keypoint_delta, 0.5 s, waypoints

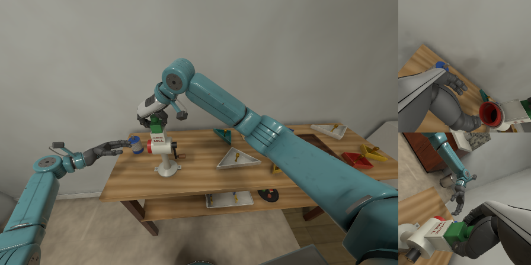R -157 297 389, -3 93 37, -100 0 -9, 33, tips 15 23 124, 21 71 125, 4 71 125. L -315 413 377, 100 0 8, 7 -38 -92, 62, tips 15 -9 124, 21 -85 126, 4 -85 125. Base. Head -14 41. Camera 583, 0 66 75, 100 0 0

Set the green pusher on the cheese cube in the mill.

R500503500485501499514500501t501518495i500487497m500493498 L500500500500500500500500500t500500500i500500500m500500500 B500500500
